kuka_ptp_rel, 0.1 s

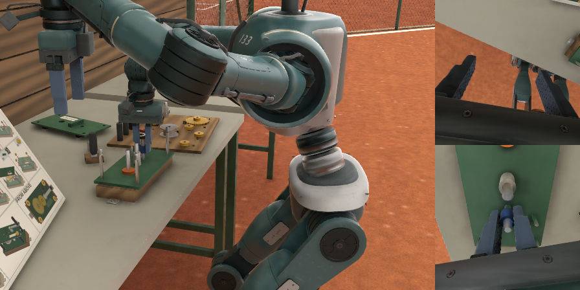R joints 87 34 -98 115 -96 83 -9, 381 -94 73, 0 -1 -100, 100 2 0, 17. L joints 119 62 -92 100 -72 110 -138, 417 322 317, 0 0 -100, 0 -100 0, 80. Torso joints 342. Base. Camera 118 1154 559, 5 -93 -35, -100 -6 2

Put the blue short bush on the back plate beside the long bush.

R: PTP_REL {A1 -0.56, A2 -0.09, A3 -0.37, A4 -0.21, A5 -0.70, A6 -0.44, A7 0.02}
R: GRIP(0.0)
